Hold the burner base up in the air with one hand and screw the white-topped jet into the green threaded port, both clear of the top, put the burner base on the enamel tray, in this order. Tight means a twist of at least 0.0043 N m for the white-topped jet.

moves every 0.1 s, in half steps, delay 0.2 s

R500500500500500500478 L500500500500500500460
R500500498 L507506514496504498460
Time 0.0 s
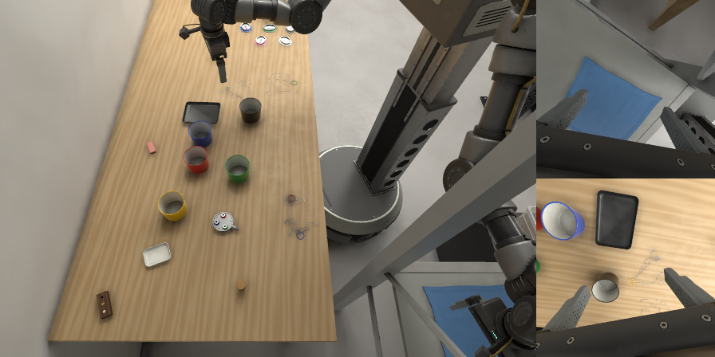C560 R460685462500600500466500594110e528647482 L617696264500600500466500594110e618652338

R502500496498498504500 L520514533488508497460
R501500492496498506500 L532524556480512493460
R503500490496498506500 L543530571471516492460
R503500488496498506500 L545534581469520492460
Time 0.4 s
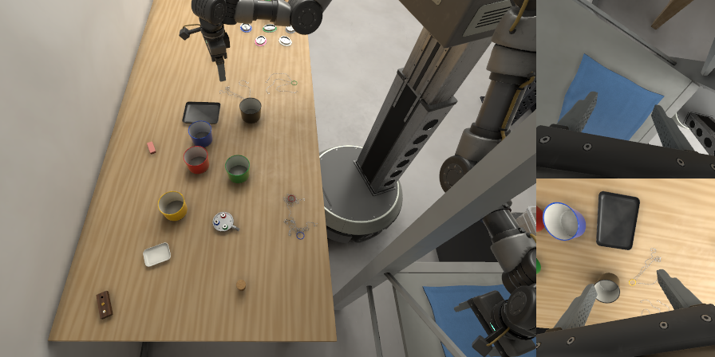C560 R460685461498600499465500594088e529648482 L620699269502600492470508595067e619657347

R505500484495498510500 L545534583467522492461
R505502480495496512500 L537530584467520490500
R507502478495496512500 L529526586467520490500
R505500480495496510500 L516518589476508494500
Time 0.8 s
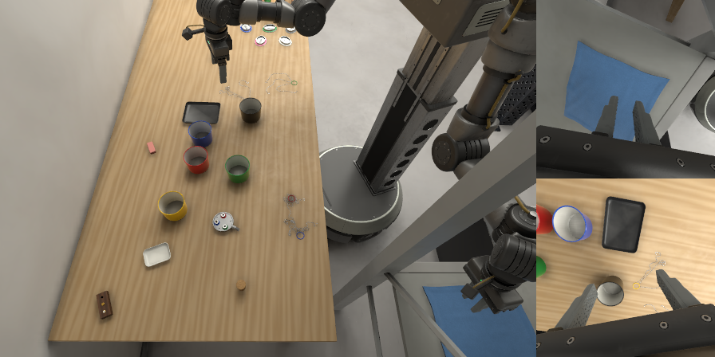C560 R461685458492600496464501593088e532649482 L629705285506595470485531594014e629666375

R507500480493496510500 L506512594484488497500
R505500480493496510500 L492506589488474501500
R503502480495498510500 L483504583490472503500
R503500482497498510500 L479502581494472502500
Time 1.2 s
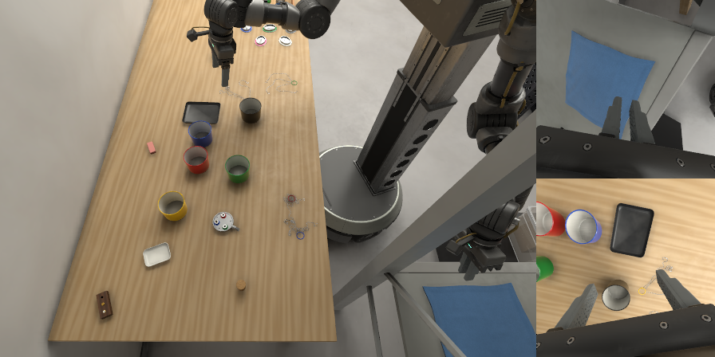C560 R462685454485598491461502592088e536652483 L630707303511590457483544588014e662660393

R503500484497498508500 L475502582496472502500
R503500484495496508500 L475500584496472502500
R503502482495496508500 L475500584494472500500
R503502482495496510500 L467496586494468498500e454474371
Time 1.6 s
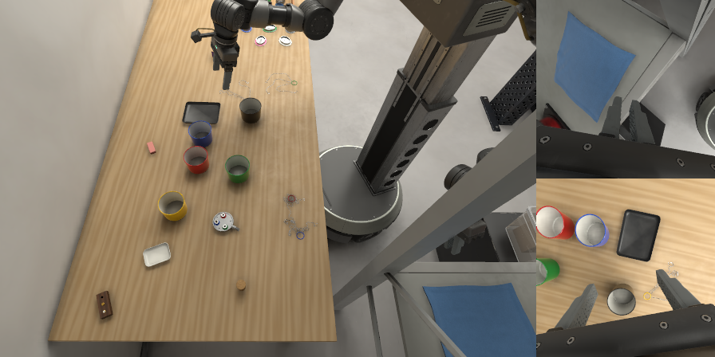C560 R463685450478597488459502591088e538653484 L625707320518588456466547581014e687638364

R503500482495498510500 L455492585492468501500e432522436
R503502482493496512500 L437490580494476506500e433546482
R505500482493496512500 L424488569499490512500e440548498
R507500480495496512500 L409490556503502518500e446542501
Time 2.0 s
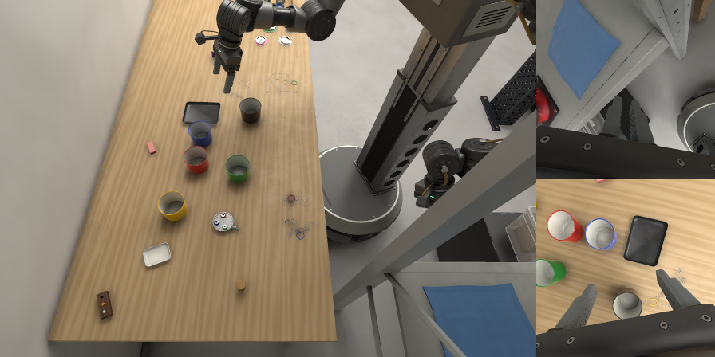C560 R463686446472595484457502590088e540655487 L617706337524586456450550571014e677637345

R507500478495496510500 L398492542507514524500
R504500476493496510500 L388494533508520526500
R503500478493496512500 L379492528508520528500
R505500480493496512500 L378490528508520528500
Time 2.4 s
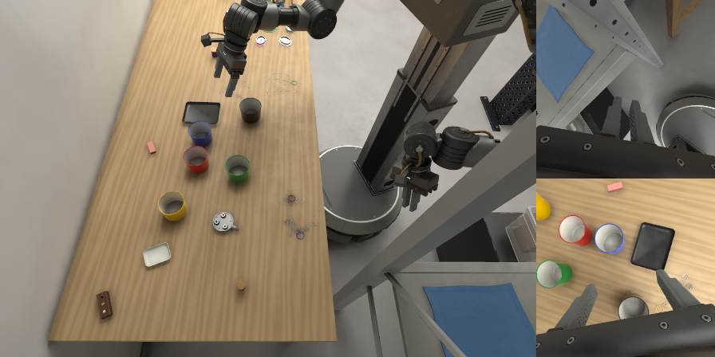C560 R464686442465591480454502589088e541657492 L598705347509590458449540576014e666645346

R505500480495496512500 L378490528508520528500
R505498480493496510500 L379488528508522528500
R507500478493496510500 L379486526508522530500
R507500478493496512500 L383480525508522530500
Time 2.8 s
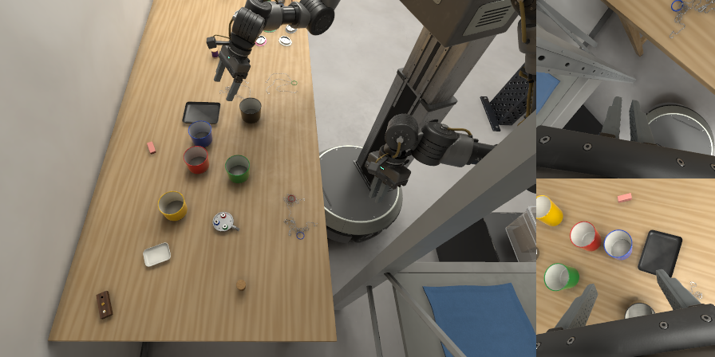C560 R465685438458587475452502588088e539658500 L573703352486592463454527584014e654651347

R507500478495496512500 L387472525506522526500
R505498480495496512500 L389462525503528520500
R505500480493496510500 L393456523503534512500
R505500480493496510500e470486540 L401448522501536508500
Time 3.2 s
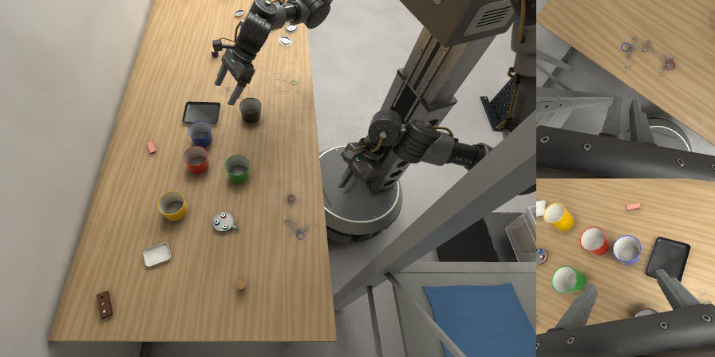C560 R466685433451582471450501587088e536657509 L550697358465589471465516592014e644657352

R507498480493496512500e470484536 L407440522500538506500
R507498480493496512500e472484532 L409434518498538506500
R507500478493494512500e476484526 L409436516498538504500
R505500478495496510500e475482522 L409434514498538504500
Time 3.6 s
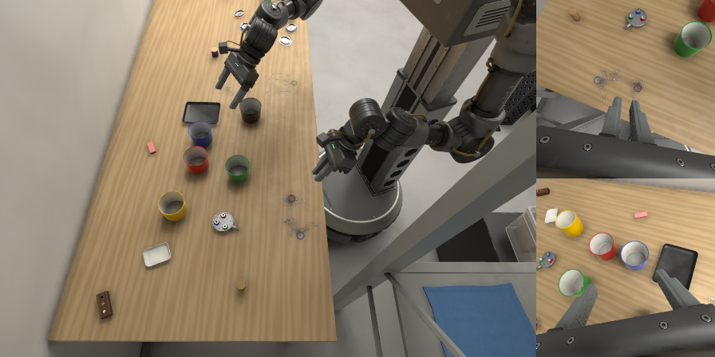C560 R467685429446577466448501585088e530654516 L531686362454587483489514598014e626668387

R505500480495496510500 L419440515498534504500e383482557
L449460511498522504500e430488526
R502500496 Le478496501
hold
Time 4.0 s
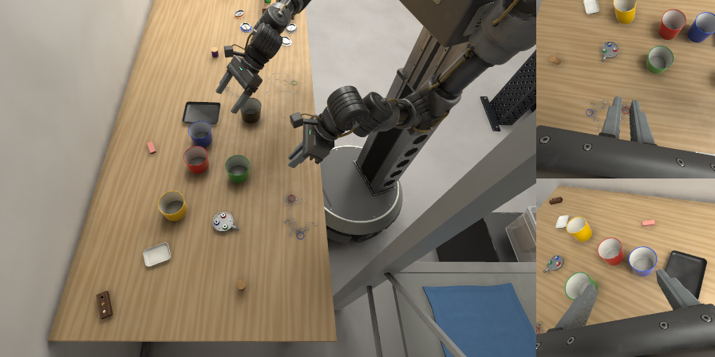C560 R468685426442572462446500584088e526651519 L515675365449586493511515598014e604666400

R504498498 L504498498500500500500
hold
L498500500
hold
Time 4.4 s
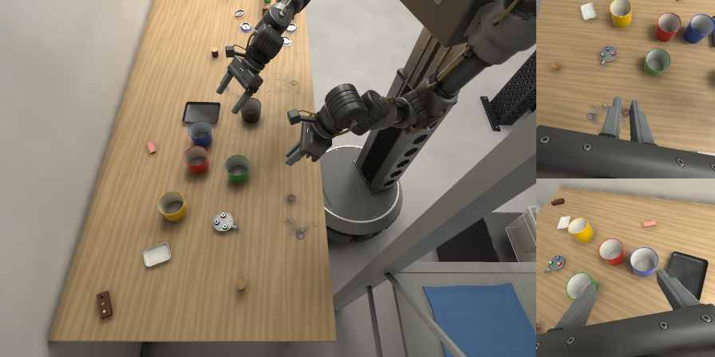C560 R469685425442572462445500584088e526651519 L515674365449586493512515598014e603665400

hold
Le504502494
Le507504484
Le510504475
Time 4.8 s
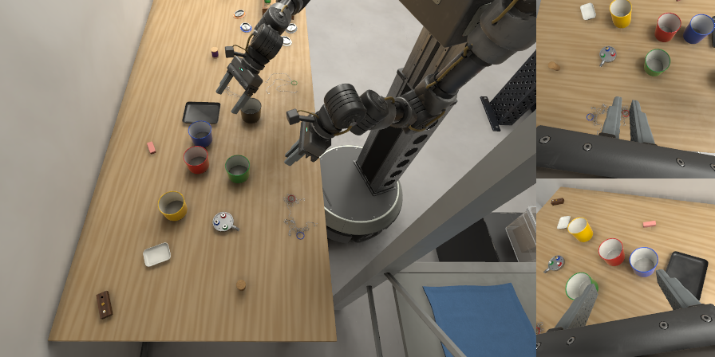C560 R468685425442572462445500584088e526651519 L515674365449586493512515598014e604665399

Le509502477
hold
hold
hold
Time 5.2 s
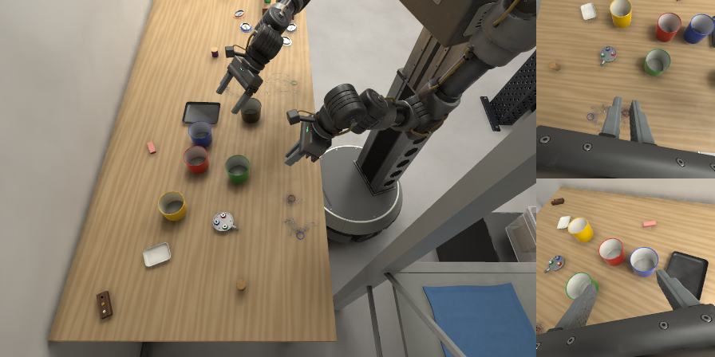C560 R468685425442572462445500584088e526651519 L515674365449586493512515598014e605666395

B503500503
B512500514
L498502498 B525501529
R494504494 B538502544
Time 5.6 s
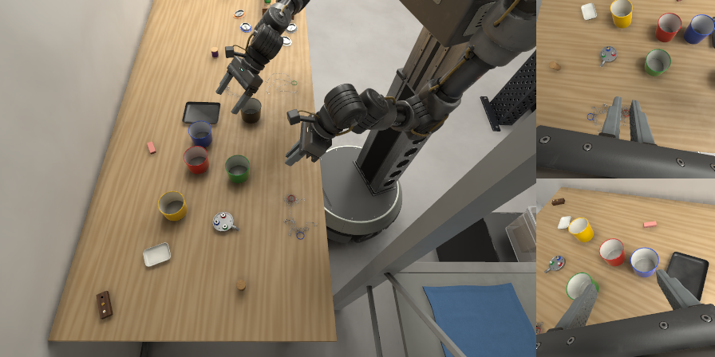C560 R468685423442571461444500583088e523651517 L515674363449586492510515598014e604666394

R491506491 L491508491 B549502554
L496506492 B556503562
R500502494 L500502496 B559504568
B559504567
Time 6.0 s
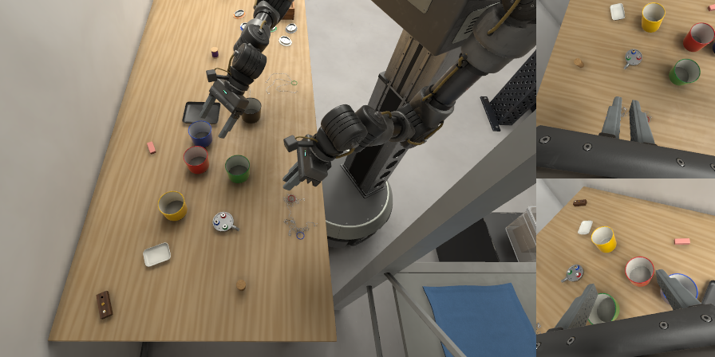C560 R455685384451572450429500571088e496651492 L513675335452586482491515598014e596666385

B554503559
R504498502 B547502552
B535502540
R500498506 B521501525
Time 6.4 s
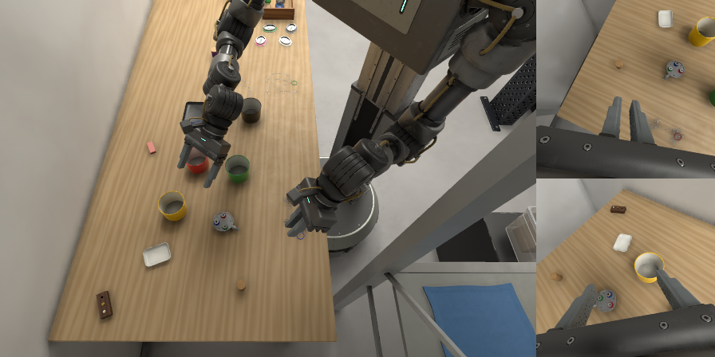C560 R450685349459572443419500559088e471651458 L516675310455586475476515596014e589666372

R505494510 L504494508 B509500509
R505492512 L503494510
hold
hold
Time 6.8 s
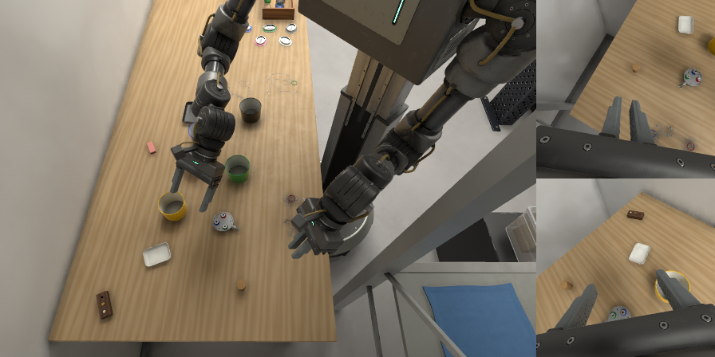C560 R450685341462572442416500555088e465651450 L517675304456586473471515595014e587666369

hold
hold
hold
hold
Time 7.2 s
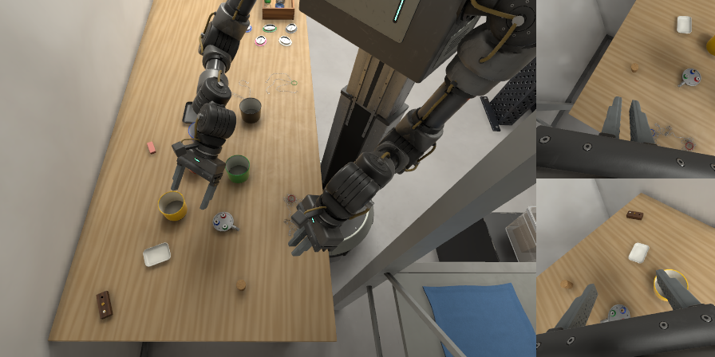C560 R450685341462572442416500555088e465651450 L517675304456586473471515595014e587666368

hold
hold
L500500498
R502504498500496500500
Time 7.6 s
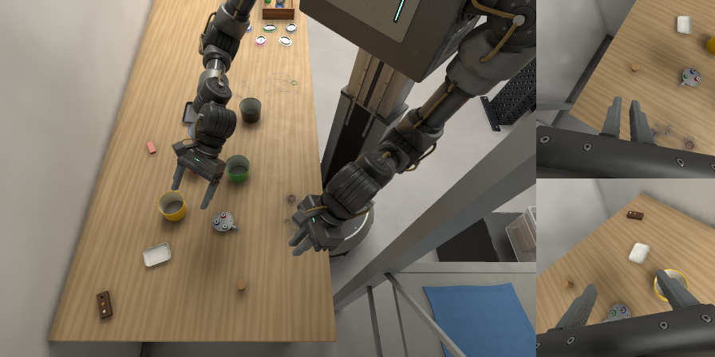C560 R450685341462572441416500555088e465651450 L517675305456586473471515595014e587666369

R512516497496484500500 L500500500
R522532497494470500500
R526540496492464501500
R528542496492460501500
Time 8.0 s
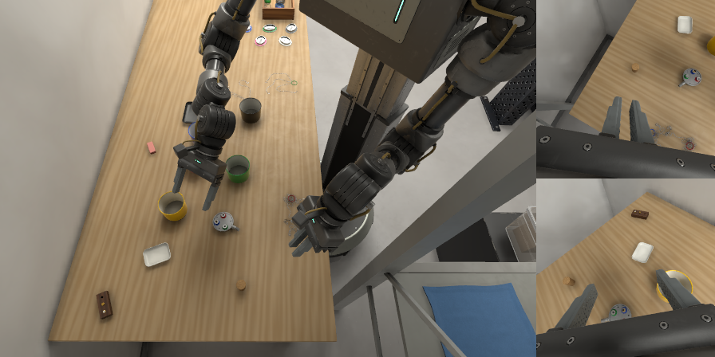C560 R452688340468570437411501546088e465652452 L517675304456586473471515595014e587666369

R528542496492460501500
R528542498492460501500
R528540498490462501500
R530540500490462501500
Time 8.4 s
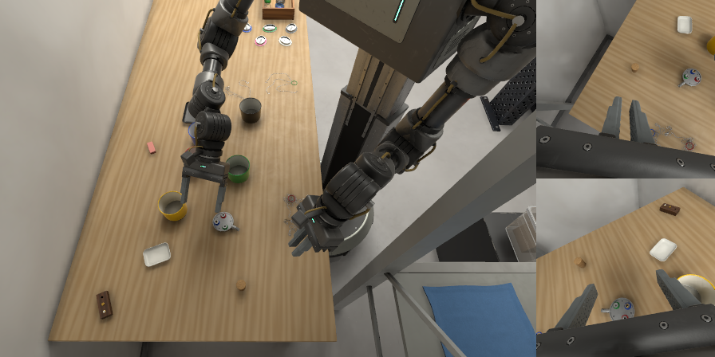C560 R458697339486566427402502520088e464651456 L517675304456586473471515595014e587666369

R530540500492462501500
R528540502492462501500
R526540502492460501500
R526540502492462501500
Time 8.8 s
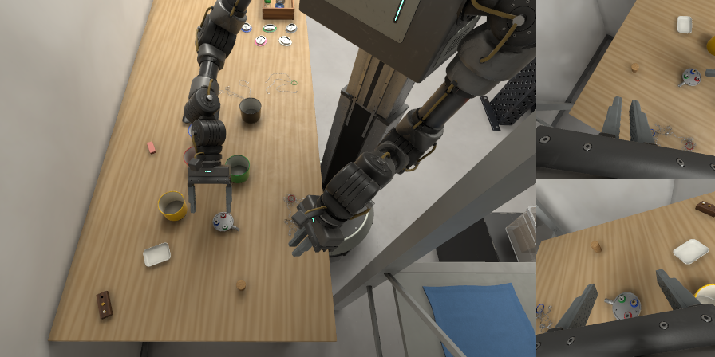C560 R464705339506562421400502494088e462650456 L517675305456586473471515595014e587666369

R524534502492466501500
R522530503494472500500
R512516501498482500500
R506506502
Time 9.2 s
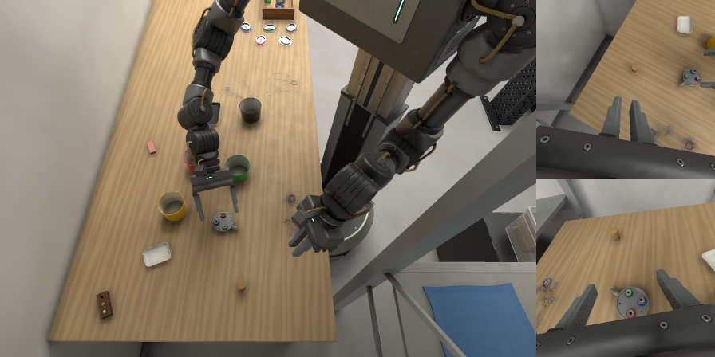C560 R469713340526557422405500469088e461648451 L517675304456586473471515595014e587666368

hold
hold
R500506502
R496530504498504502500
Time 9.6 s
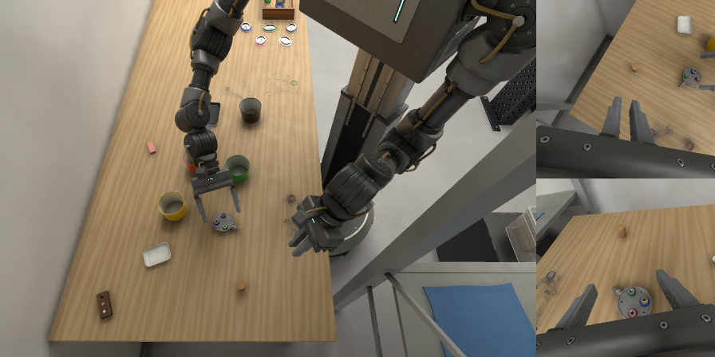C560 R469713340527558423406501467088e460648450 L517675304456586473471515595014e587666369

R494556506498506502500
R494564506
R498556502
R498542500
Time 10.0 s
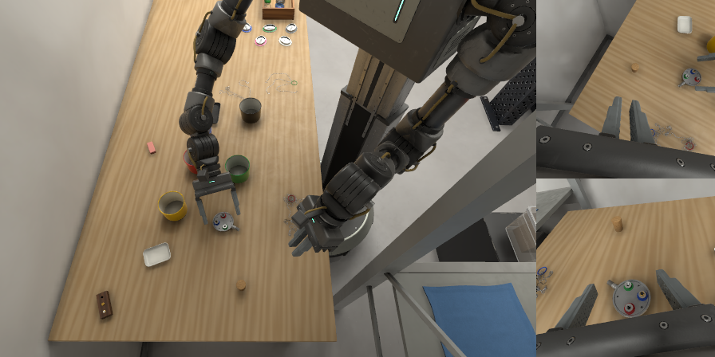C560 R468723341525557422405499470088e464650448 L517675305456586473471515595014e587666369

R500530500
hold
R500506500
hold
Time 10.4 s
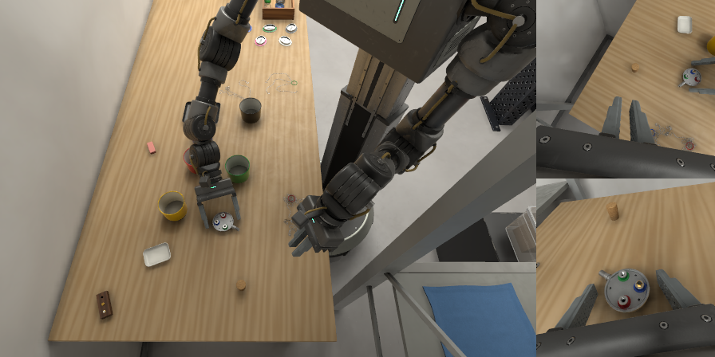C560 R468728341525557422405499470088e467651444 L517675304456586473471515595014e587666368

R500500500500500500460
R500500500500500500460
R500500500500500500460
R500500500500500500460
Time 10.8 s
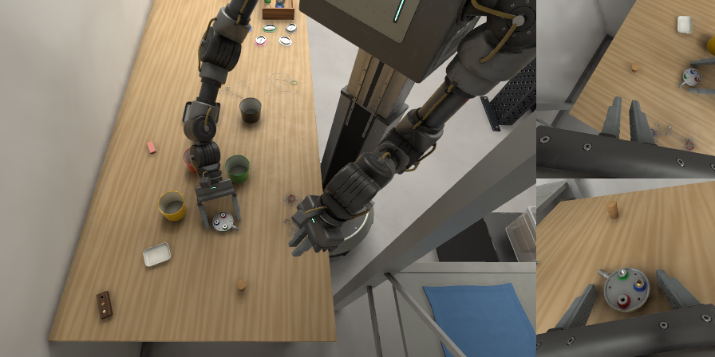C560 R468728341525557422405499470084e467651444 L517675304456586473471515595014e587666369

R500498500500500500460
R500500500500500500490
R500500500500500500490
R502500500500500500490
hold
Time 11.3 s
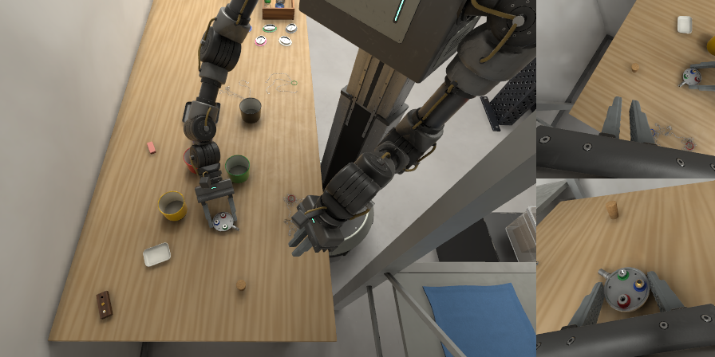C560 R468728341525557422405499470064e467651444 L517675304456586473471515595014e587666369

hold
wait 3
R500480500
R500458500
R498426500e465486544
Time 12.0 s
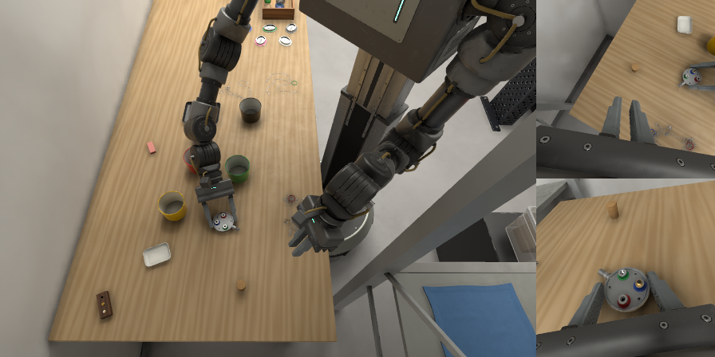C560 R468728341525557422405499470064e466651445 L517675304456586473471515595014e587666369

R498406500
R496394496
R490394493
R483394487
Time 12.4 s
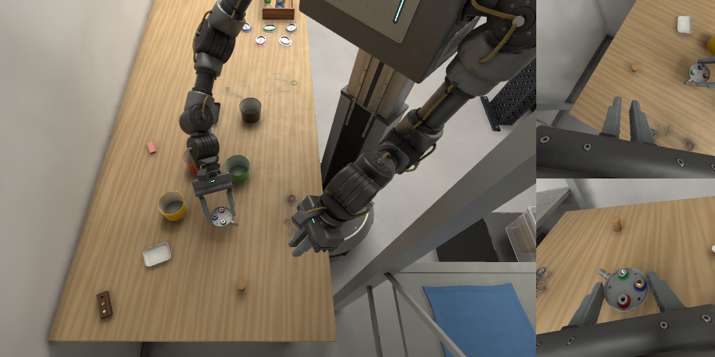C560 R468710341524557422405499470064e459647453 L517675305456586473471515595014e587666369

R481402485
R487436489500500500500
R494474496
hold
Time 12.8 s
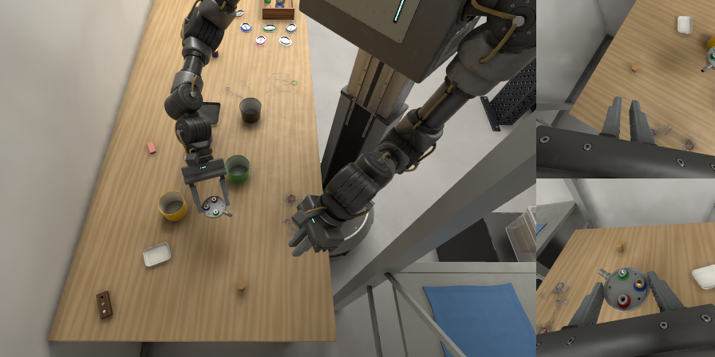C560 R465692338524557422405499470064e452642454 L517675304456586473471515595014e587666369

hold
hold
B501500497
B503500488
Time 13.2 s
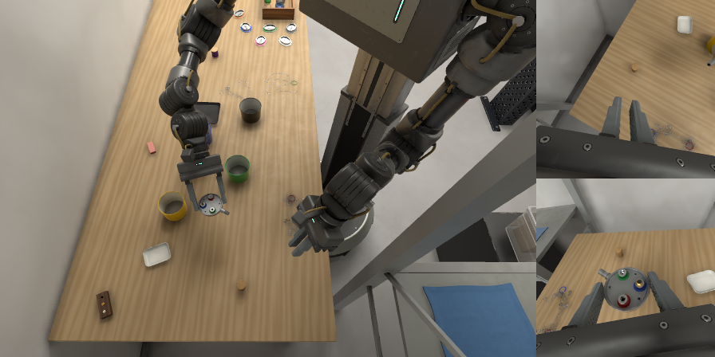C560 R464692338524557422405499470064e452642454 L517675304456586473471515595014e587666368

B506500475
L496500502 B510500462
R496500502 B513499451
R496500502 B516499441
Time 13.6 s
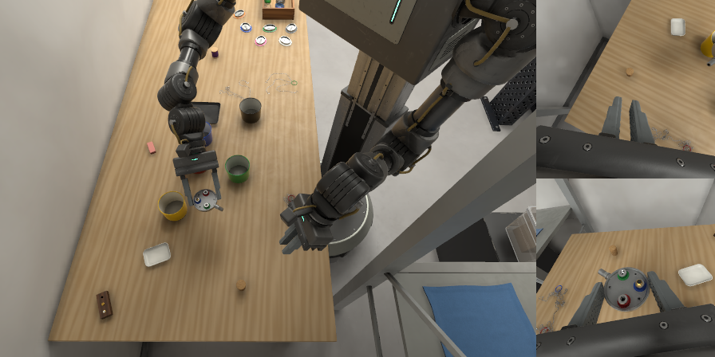C560 R457691344519557420403499477064e452642461 L507675307454586476478515596014e581666366

R496500502 B518499435
B519499430
B519499426
L498498502 B519499427
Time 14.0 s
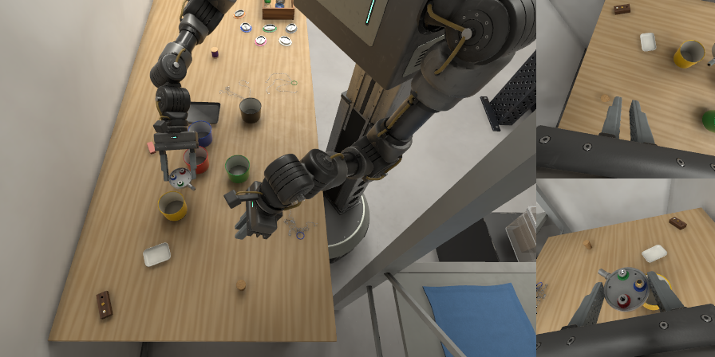C560 R435692365502557418400499497064e454642480 L477675318451586486498515599014e562666361

B519499428
B518499434
L502500500 B516499439
B514499448
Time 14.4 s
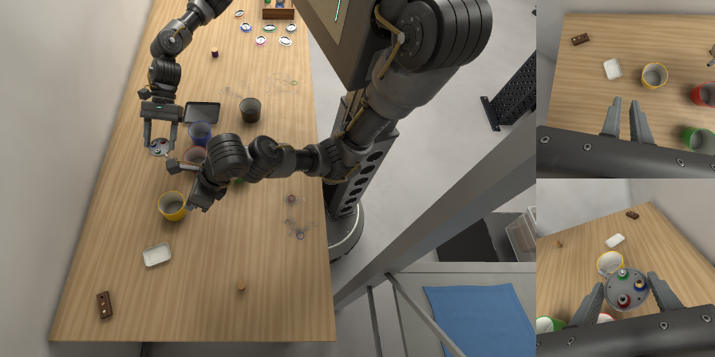C560 R417692392485557419402499518064e461642500 L448675337449586497519515597014e540666360

B511499460
L504498498 B508500472
R504498498 B504500484
R504498494 L504500496 B501500491
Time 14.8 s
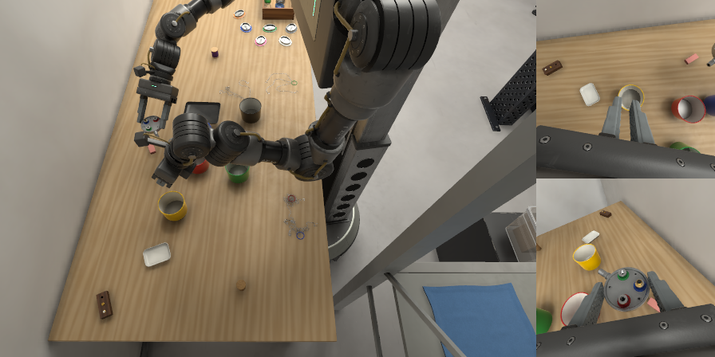C560 R410692409475557422405500531064e467642511 L433675351449586503531515594014e528666362

B500500484
R502498500 B500500467
R498500506 L498498504 B500500451
R499500508 B500500442
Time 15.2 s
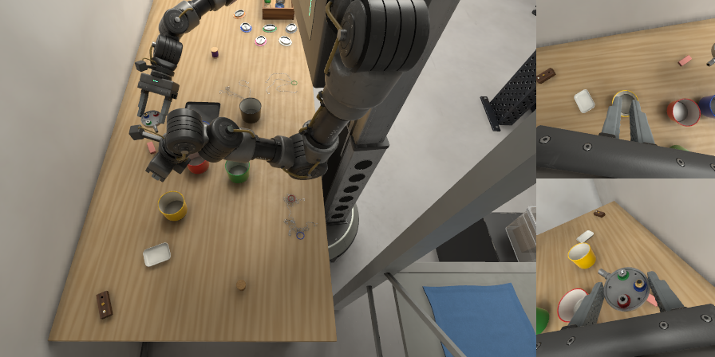C560 R409691417470558424407499537064e473642515 L429675357449586507537515592014e524666364

B500500438
R502498502 B500500443
L502500498 B500500452
L502500496 B499500468
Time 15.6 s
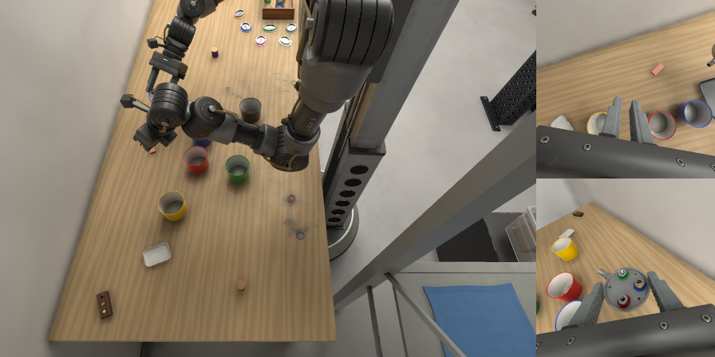C560 R411692447455557431416500554064e491642528 L419675384451586516554515583014e514666370

R498500496 B499500485
R498500494 L502500496
hold
hold
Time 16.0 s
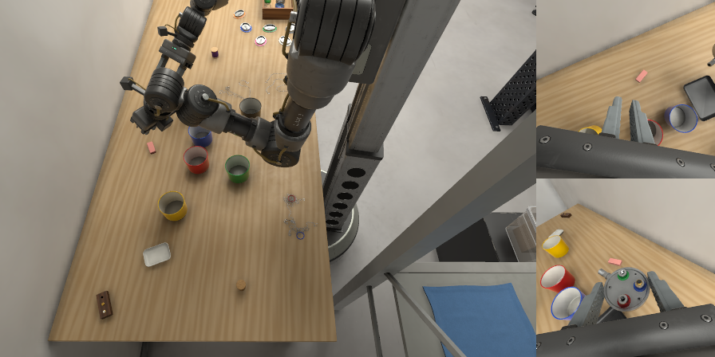C560 R413692452452557433418499558064e498642532 L418674390452586518558515580014e511666372

L500500500
hold
hold
R500502500 L500502500
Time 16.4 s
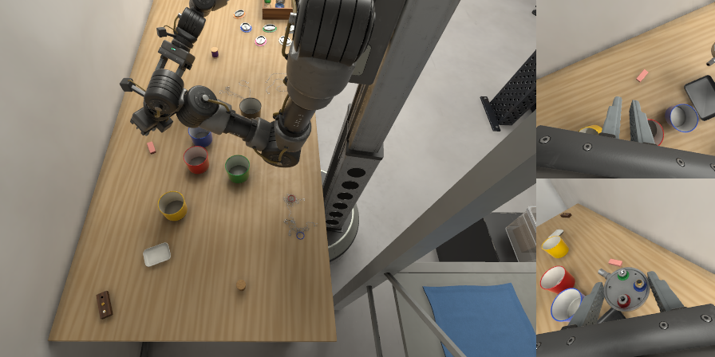C560 R413692451453557433418499558064e497642531 L418675389452586518558515580014e512666372

R500514498e500514500 L500514498e500514500
R500530498e500530500 L500530500e500530500
R500544500e500544500 L500546500e502542500
R500554502e502548498 L500554502e506546500
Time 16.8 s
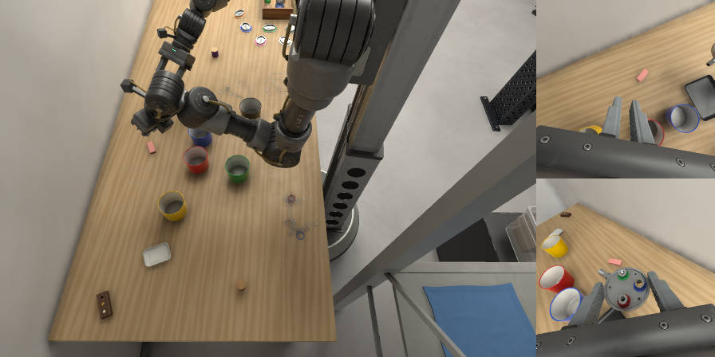C560 R413695451453557433418499558064e497645531 L418678389452586518558515580014e512669372

R500554502e502548498 L500554500e506546500
R500548500e500546500 L502546500e502546500
R500542498e500546500 L502542498e500546500
R500542500e500546500 L500544500e500546500
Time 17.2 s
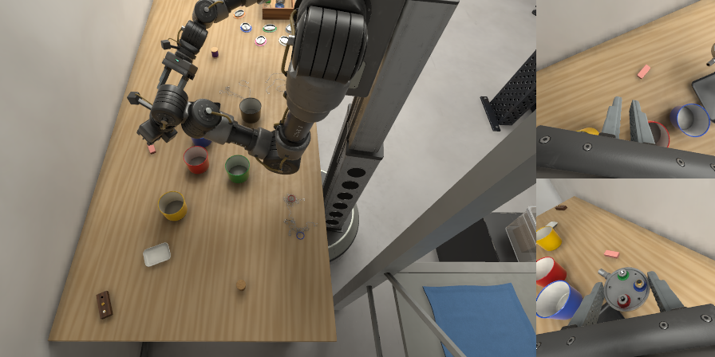C560 R413705452453557433418500558064e498654531 L418688389452586518558515580014e513678372

R500544500e500546500 L500546500e500544500
R500542500e500544502 L500542500e498544500
R502530500e498540506 L500530500e492544501
L500514500
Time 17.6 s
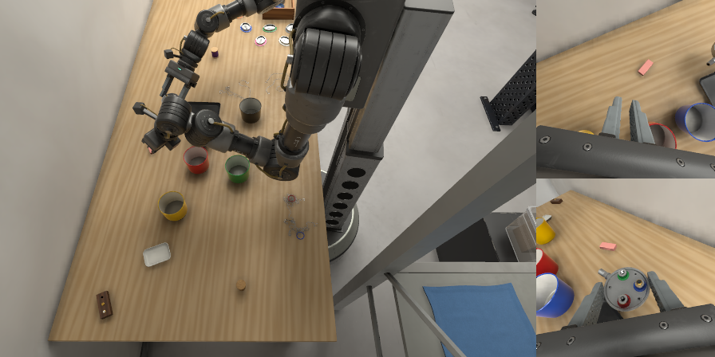C560 R413714451453557433418499558064e498663531 L418697389452586518558515580014e512687372

R500502500
hold
hold
hold
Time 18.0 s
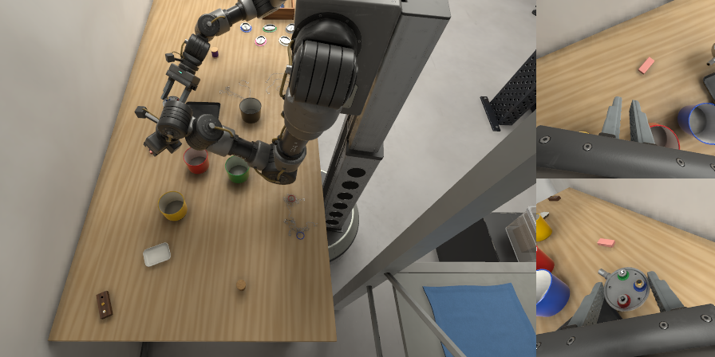C560 R413716451453557433418499558064e497666532 L418699389452586518558515580014e511690372

hold
L482516463498502496500
L463532424495506490500
L454542405493508486500
L452542403493508486500
